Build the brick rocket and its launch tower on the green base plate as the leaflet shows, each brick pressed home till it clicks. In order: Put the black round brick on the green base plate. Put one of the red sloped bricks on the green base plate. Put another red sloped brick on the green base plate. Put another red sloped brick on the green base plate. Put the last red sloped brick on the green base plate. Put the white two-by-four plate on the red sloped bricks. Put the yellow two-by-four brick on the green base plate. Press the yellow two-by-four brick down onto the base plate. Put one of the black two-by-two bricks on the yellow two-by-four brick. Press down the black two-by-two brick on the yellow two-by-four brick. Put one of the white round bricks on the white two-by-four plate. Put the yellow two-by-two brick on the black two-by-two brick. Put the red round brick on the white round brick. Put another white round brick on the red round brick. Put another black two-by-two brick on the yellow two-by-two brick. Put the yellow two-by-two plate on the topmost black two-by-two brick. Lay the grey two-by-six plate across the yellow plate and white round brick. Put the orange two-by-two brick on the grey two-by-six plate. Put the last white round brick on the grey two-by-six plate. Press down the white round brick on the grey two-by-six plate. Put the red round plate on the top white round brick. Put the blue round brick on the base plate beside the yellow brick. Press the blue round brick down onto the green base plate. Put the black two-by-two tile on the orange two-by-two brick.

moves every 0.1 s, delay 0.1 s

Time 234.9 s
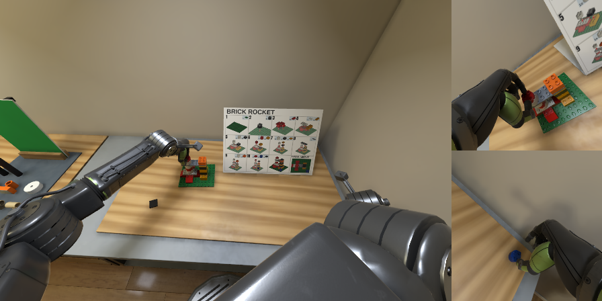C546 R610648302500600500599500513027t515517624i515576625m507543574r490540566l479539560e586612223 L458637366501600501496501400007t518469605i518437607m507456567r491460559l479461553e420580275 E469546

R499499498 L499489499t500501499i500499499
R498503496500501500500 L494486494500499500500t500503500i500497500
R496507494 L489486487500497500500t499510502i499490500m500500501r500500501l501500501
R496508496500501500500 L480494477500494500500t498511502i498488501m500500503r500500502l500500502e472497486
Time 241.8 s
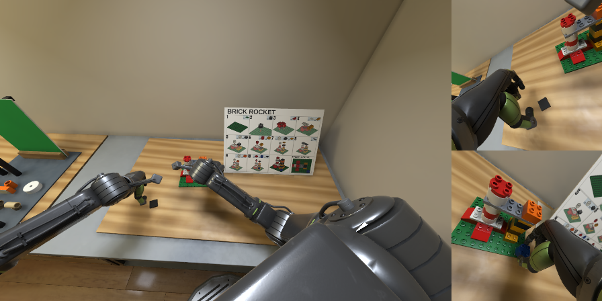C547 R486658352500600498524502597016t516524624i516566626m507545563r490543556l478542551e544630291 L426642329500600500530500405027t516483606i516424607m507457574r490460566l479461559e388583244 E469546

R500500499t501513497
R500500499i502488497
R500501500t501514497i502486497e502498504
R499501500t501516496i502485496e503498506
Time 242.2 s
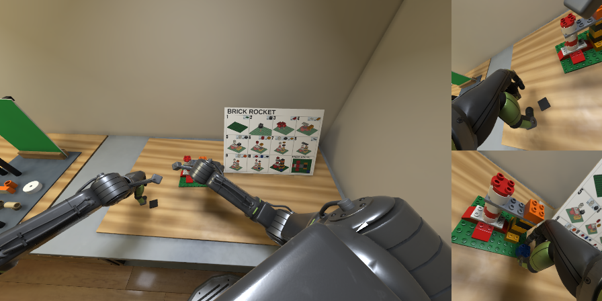C547 R486659352500600498523502597016t516524624i515566625m507545563r490543556l478542551e544629292 L426642329500600500530500405027t516483606i516424607m507457574r490460566l479461559e388583244 E469546

R499501500
Rt501513497i502487496
Rt501512498i502488497
Rt501511498i502489497
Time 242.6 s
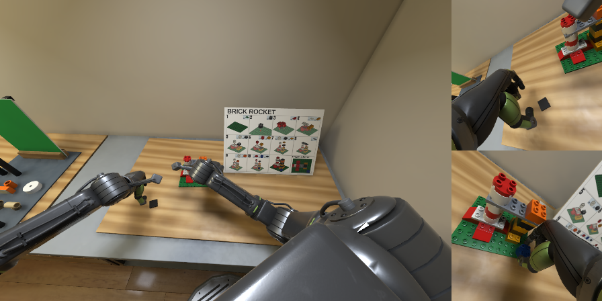C546 R485659353500600498523502597015t515525624i515566626m507545563r490543556l478542551e545629293 L426642329500600500530500405027t516483606i516424607m507457574r490460566l479461559e388583244 E469546

hold
Rt501510498i502490498
R501501500t502519495i503482494m500500501r500499501l501499501
R501502500t503531489i505471488m500500502
Rt501516496i502485495m500500501
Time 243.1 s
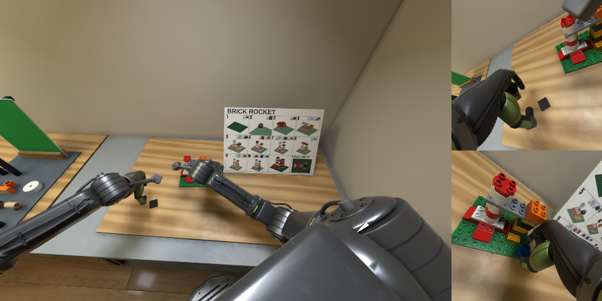C546 R485659353500600498524502597016t515524624i515565626m507545563r490543556l478542551e545629293 L426642329500600500530500405027t516483606i516424607m507457574r490460566l479461559e388583244 E469546

R500500499t500499500i500501500m500500499r500501499l500501499
R501499499t500497500i500503500
R501498499t500495500i500505500
R501497499t500495500i500507500m500499503r500499502l500499501
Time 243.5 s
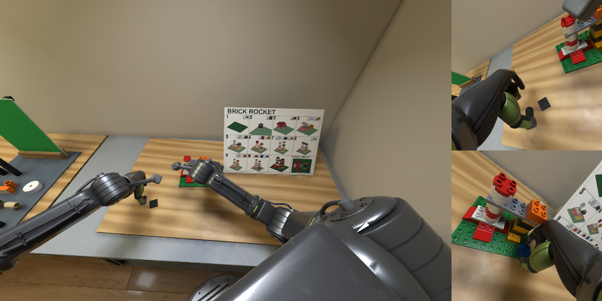C546 R485659353500600498524502597017t515524624i515567625m507545563r490543556l478542551e544629293 L426642329500600500530500405027t516483606i516424607m507457574r490460566l479461559e388583244 E469546

Rm500499506r500498504l501497503
R500495500t500500501i500503500m499500507r500497505l500498504
R500493500t500501500m499500506r500499506l501498506
R500490499t500496500i500506500m500500505
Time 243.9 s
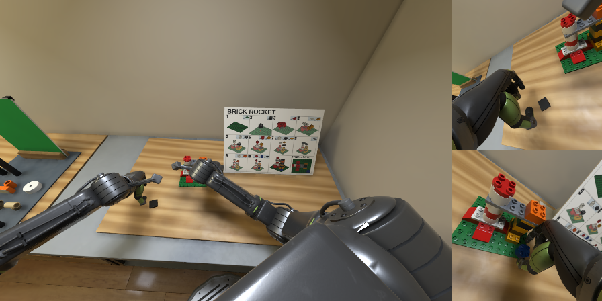C547 R485659353500600498524502597025t515518624i515574625m507544567r490541559l478540553e544629293 L426642329500600500530500405027t516483606i516424607m507457574r490460566l479461559e388583244 E469546

R501486499m500500502r500500504l501500504
R502487503m500500502l500500502
R504491509501500500500m500500502r500500502
R505496513l500500501
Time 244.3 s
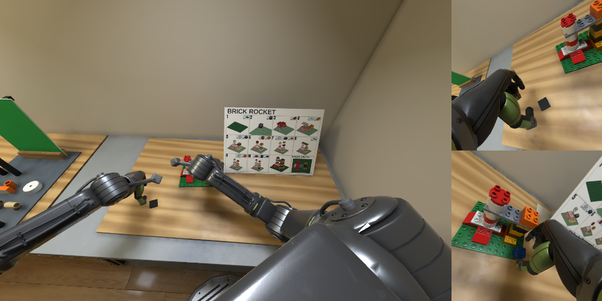C547 R485654353500600498523502597030t515516624i515579625m506544572r490540564l479539558e544628295 L426642329500600500530500405027t516483606i516424607m507457574r490460566l479461559e388583244 E469546

R505499515501500499500
R504503512
R502507505
R501509500
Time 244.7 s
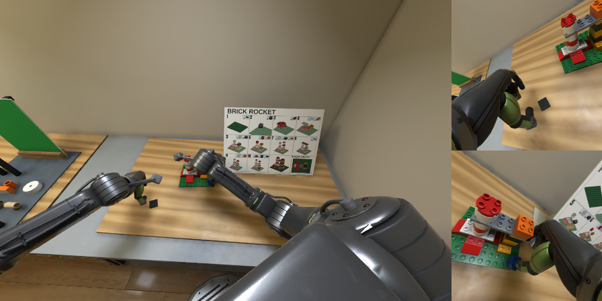C547 R487654359501600499523501597032t515515624i515580625m506544574r490541566l479539560e544627297 L426642329500600500530500405027t516483606i516424607m507457574r490460566l479461559e388583244 E469546

R500507498
R501506497
R501508497
R501509498t503501500
